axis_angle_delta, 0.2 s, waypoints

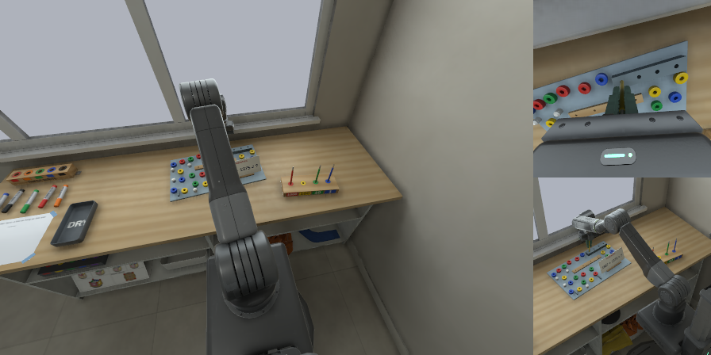R 768 34 83, 0 0 -100, -11 -99 0, 7. Base. Head -11 49. Camera -90 -15 764, 64 -13 -76, -20 -98 0

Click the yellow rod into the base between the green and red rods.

position: 0.0 0.0 0.0; gripper: 0.0
base: 0.0 0.0 0.0
